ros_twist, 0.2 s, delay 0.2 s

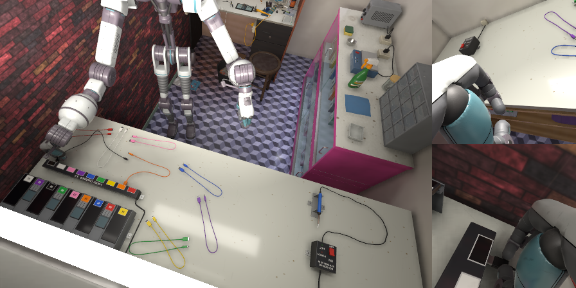R 798 -494 19, 13 -3 -99, -34 -94 -1, 2, tips 24 41 133, 27 72 135, 9 56 78. L 621 482 201, 0 1 -100, -94 -34 -1, 2, tips 24 -42 133, 27 -75 135, 9 -54 93. Base. Camera 1285 329 1102, -50 2 -86, -4 100 5

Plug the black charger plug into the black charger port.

right_twist: {linear: {x: 0.004, y: -0.002, z: -0.001}, angular: {x: 0.00, y: 0.00, z: 0.00}}
right_gripper: {position: 0.000}
right_thumb: {thumb_x: 0.000, thumb_y: 0.000, thumb_z: 0.000}
right_index: {index_x: 0.000, index_y: 0.000, index_z: 0.000}
right_middle: {middle_x: 0.000, middle_y: 0.000, middle_z: 0.000}
left_twist: {linear: {x: 0.000, y: 0.000, z: 0.000}, angular: {x: 0.00, y: 0.00, z: 0.00}}
left_gripper: {position: 0.003}
left_thumb: {thumb_x: 0.000, thumb_y: 0.000, thumb_z: 0.000}
left_index: {index_x: 0.000, index_y: 0.000, index_z: 0.000}
left_middle: {middle_x: 0.000, middle_y: 0.000, middle_z: 0.000}
cmd_vel: {linear: {x: 0.000, y: 0.000}, angular: {z: 0.00}}
